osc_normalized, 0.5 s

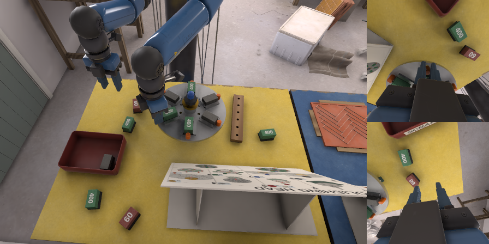R 338 -339 127, 0 0 -100, -42 -91 0, 41. L 482 -205 99, 0 0 -100, -97 -24 0, 14. Base. Camera 866 -205 645, -54 12 -84, 20 98 1

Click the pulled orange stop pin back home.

[0.000, 0.000, 0.000, 0.000, 0.000, 0.000, 0.12, 0.001, 0.001, -0.083, 0.000, 0.000, 0.000, 1.00, 0.000, 0.000, 0.000]
